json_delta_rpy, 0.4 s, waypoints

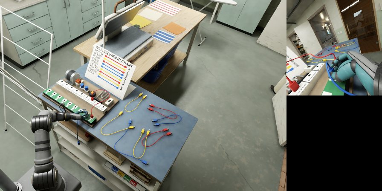R 533 196 974, 94 -3 -35, -1 -100 5, 11, tips 9 27 104, 19 49 105, 3 53 106. Base. Camera -73 -502 2156, 62 28 -73, 53 -84 12

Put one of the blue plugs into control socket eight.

{"arm": {"position": {"x": -1.3, "y": -0.5, "z": -4.8}, "rotation": {"roll": 0.1, "pitch": 0.6, "yaw": 0.0}, "grip": 0.43, "thumb": {"thumb_x": 4.4, "thumb_y": -13.5, "thumb_z": 0.1}, "index": {"index_x": -1.0, "index_y": 12.3, "index_z": 0.4}, "middle": {"middle_x": 0.6, "middle_y": 7.8, "middle_z": -0.5}}, "base": {"forward": -0.2, "left": 0.2, "turn_left": 0.0}}
